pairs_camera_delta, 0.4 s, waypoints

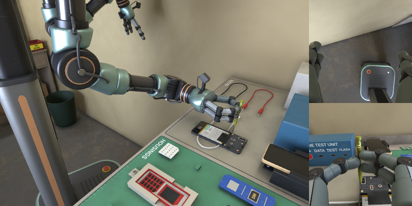R 235 26 568, 78 34 -53, -63 39 -68, 0, tips 0 -10 130, 12 6 131, -12 7 131. L -97 -358 1066, 31 70 65, 54 43 -72, 126, tips 0 75 145, 12 -74 147, -12 -74 147. Base. Camera 398, 0 -86 -51

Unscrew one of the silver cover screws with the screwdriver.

R: position x=+0 y=+0 z=-1 rotation rx=+0.0 ry=+0.6 rz=+0.3 thumb thumb_x=+0 thumb_y=+18 thumb_z=-13 index index_x=+0 index_y=-16 index_z=-12 middle middle_x=+0 middle_y=-17 middle_z=-14 | L: position x=-1 y=+0 z=-2 rotation rx=+0.1 ry=+0.0 rz=+0.0 | base forward=+0 left=+0 turn_left=+0.0
